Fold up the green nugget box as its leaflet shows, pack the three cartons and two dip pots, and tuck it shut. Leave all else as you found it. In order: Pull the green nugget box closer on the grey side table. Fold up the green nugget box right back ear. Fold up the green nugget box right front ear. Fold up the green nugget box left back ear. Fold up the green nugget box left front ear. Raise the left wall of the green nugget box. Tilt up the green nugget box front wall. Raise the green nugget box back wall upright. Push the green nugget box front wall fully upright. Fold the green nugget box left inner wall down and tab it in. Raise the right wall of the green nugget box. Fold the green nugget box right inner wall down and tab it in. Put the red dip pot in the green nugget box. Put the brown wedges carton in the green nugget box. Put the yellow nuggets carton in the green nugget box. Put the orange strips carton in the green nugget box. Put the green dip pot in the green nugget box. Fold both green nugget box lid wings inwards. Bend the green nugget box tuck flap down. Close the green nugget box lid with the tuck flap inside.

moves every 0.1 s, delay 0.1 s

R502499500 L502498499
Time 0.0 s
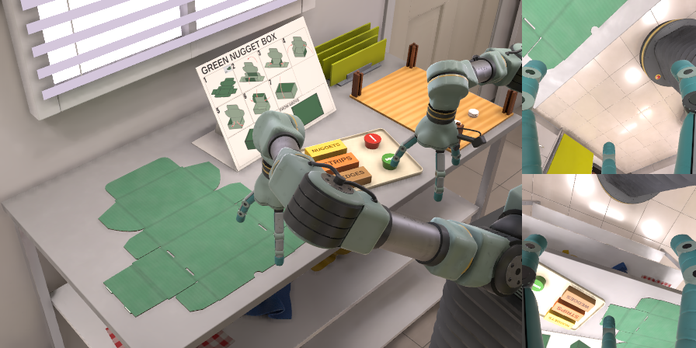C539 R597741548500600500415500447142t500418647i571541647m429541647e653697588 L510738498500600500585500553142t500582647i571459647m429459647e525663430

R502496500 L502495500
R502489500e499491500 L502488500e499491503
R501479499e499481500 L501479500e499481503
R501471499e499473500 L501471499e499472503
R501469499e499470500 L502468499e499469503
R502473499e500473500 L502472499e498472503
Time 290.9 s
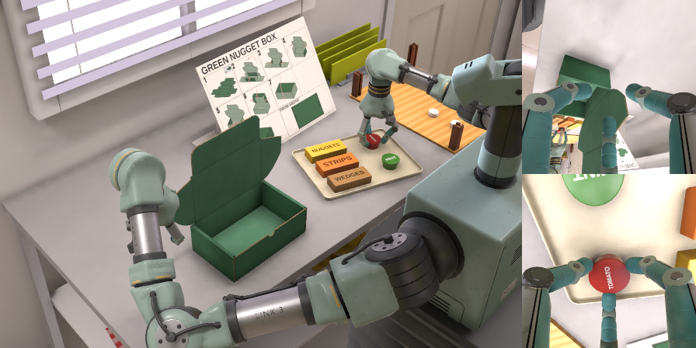C539 R582782638500600500404500527044t500471648i526515647m473515647e636725592 L453735497507591541403516483045t500530646i527485647m474485647e470722419

Rt500508496i489494495m511494495
R501503499t500511495i486492493m514492493
Ri487493494m514492494
R501501499i487493495m513493495
R501498499
R501487499
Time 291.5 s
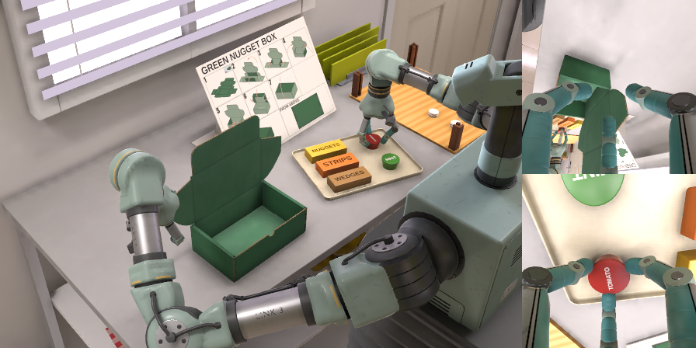C539 R582782638500600500404500527043t500471646i525515646m474515646e635726592 L453735498507591541403516483045t500530646i527485647m474485647e470722419

R500474497
R496462489
R490458478
R481465459
R473473444e497493502
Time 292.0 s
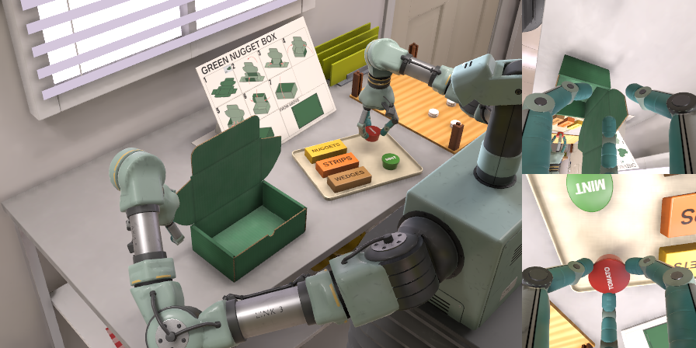C539 R578770631500600501404500527043t500471646i525515646m474515646e638720594 L453735498507591541403516483045t500530646i527485647m474485647e470722419

R466481432
R463485427
R460487426
R458487427
R455488428e459495499
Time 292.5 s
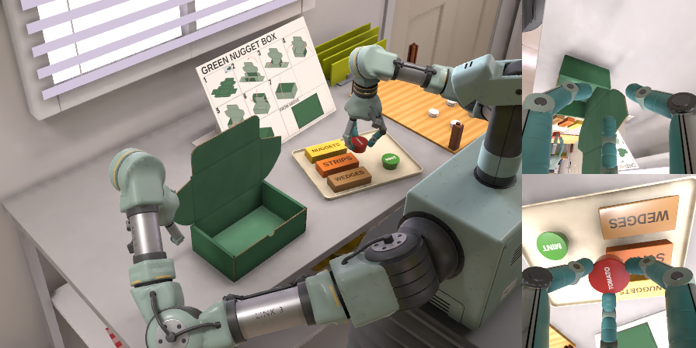C539 R564765607500600501404500527043t500471646i525515646m474515646e633717595 L453735498507591541403516483045t500530646i527485647m474485647e470722419

R453487429
R451488431
R449489432
R448491434e437492487
R446493436e433496481
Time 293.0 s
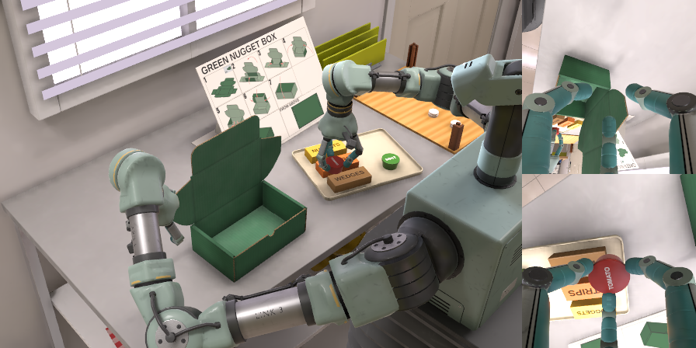C539 R544761580500600501404500527043t500471646i525515646m474515646e613713593 L453735498507591541403516483045t500530646i527485647m474485647e470722419

R444495438
R442497441
R440499446e432499465
R439501453m513491495e435503460
R446503464
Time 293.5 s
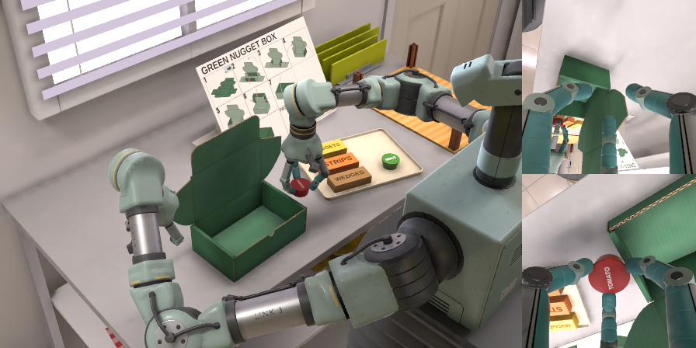C539 R521760558501600500404501527043t500471646i525515646m474515646e586712582 L453735497507591541403516483045t500530646i527485647m474485647e470722419

R456504475
R473503486
hold
hold
hold
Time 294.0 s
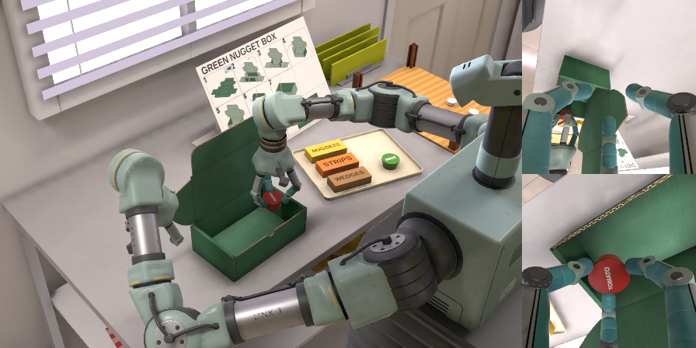C539 R509762552501600500404501527043t500471646i525515646m474515646e575713574 L453735497507591541403516483045t500530646i527485647m474485647e470722419

R502498500500500501500
hold
hold
R499504503
R497512505
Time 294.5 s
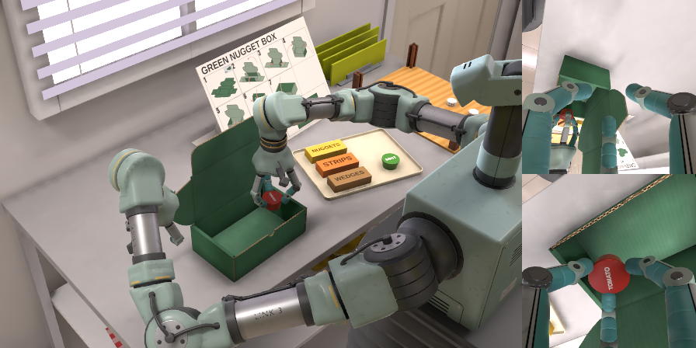C539 R509762552500600500404500527043t500471646i525515646m474515646e575713574 L453735497507591541403516483045t500530646i527485647m474485647e470722419

R495526506
R496538505
R497545504
R499546502e501537486
R501537500e501532487
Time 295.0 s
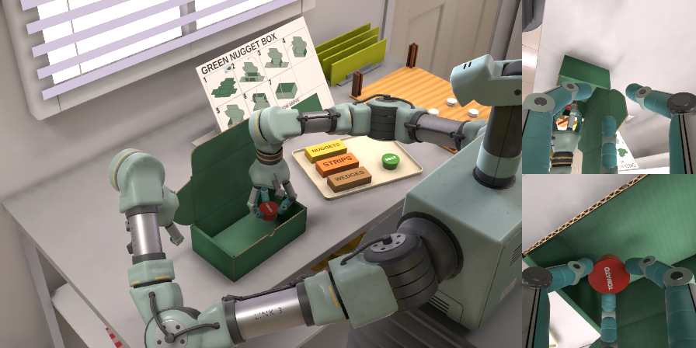C539 R507776554500600500404500527043t500471646i525515646m474515646e575723570 L453735498507591541403516483045t500530646i527485647m474485647e470722419

R502527500t500508498i490495497m510494497e501523490 L502498500
R502514500t500503499i497498499m503498499
R502506500t500499500i501500500m499500500
Rt500498500i502501500m498501500
Rt500497500i503502500m498501500
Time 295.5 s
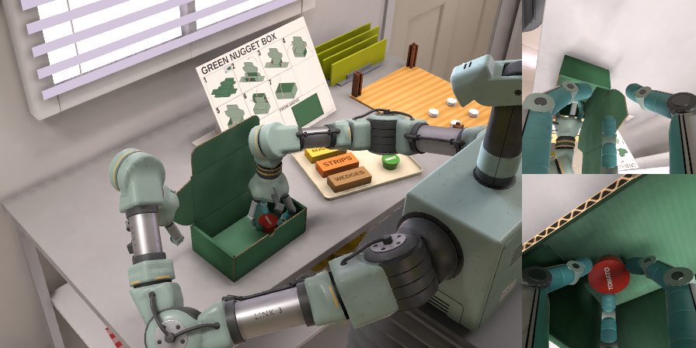C539 R507783554500600500404500527047t500469646i527516646m472516646e576729568 L453735497507591541403516483045t500530646i527485647m474485647e470722419

Rt500496500i504502500m497502500
Rt500494500i505503500m495503500
Ri504502500m497502500
hold
hold
